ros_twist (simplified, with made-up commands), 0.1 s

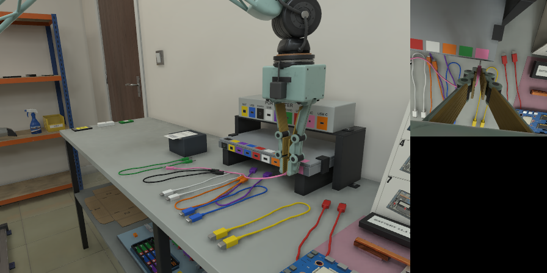R 818 -501 94, 0 0 -100, 0 -100 0, 9. Camera 268 -917 343, 56 79 -25, 81 -59 -4

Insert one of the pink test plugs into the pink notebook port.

twist: {linear: {x: 0.028, y: 0.000, z: -0.005}, angular: {x: 0.00, y: 0.00, z: 0.00}}
gripper: {position: 0.000}
